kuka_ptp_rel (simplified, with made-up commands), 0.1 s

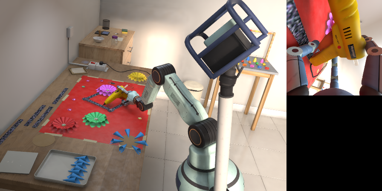R joints 52 52 95 -4 -54 28, 430 -615 823, 63 -76 -18, -12 -32 94, 81, tips 0 -51 146, 66 38 147, -16 10 146. Torso joints 158. Base. Camera 218 1137 1722, 4 -89 -45, -99 -11 13

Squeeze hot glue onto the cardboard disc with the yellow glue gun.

PTP_REL {A1 0.44, A2 -2.27, A3 1.27, A4 -1.09, A5 0.77, A6 0.27}
GRIP(65.1)
